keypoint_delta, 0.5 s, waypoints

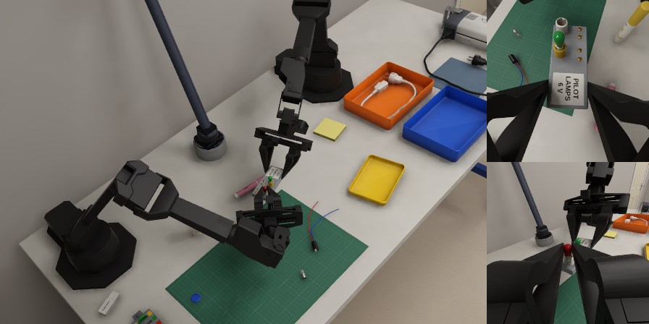R -51 938 824, -8 13 99, 100 5 7, 9. L -25 984 930, -28 80 -52, -87 2 50, 45. Camera 1109, -8 71 70, 99 11 0

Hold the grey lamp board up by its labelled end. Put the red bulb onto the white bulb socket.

R497514524510484502491481501 L500500500508500495491500505
